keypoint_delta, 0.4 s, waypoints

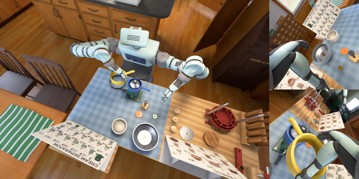R -84 687 467, 0 100 3, 83 2 -56, 81, tips 14 -22 97, 18 96 100, 4 96 103. L 229 629 317, 0 100 0, 69 0 73, 81, tips 13 30 90, 18 -108 91, 4 -109 93. Base. Camera 970, 3 88 47, 100 -3 0

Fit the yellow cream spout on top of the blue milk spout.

R550500500491501472509499528t497511504i499479505m500481502 L500501500500499500500499500i500500500m500500500 B500500500
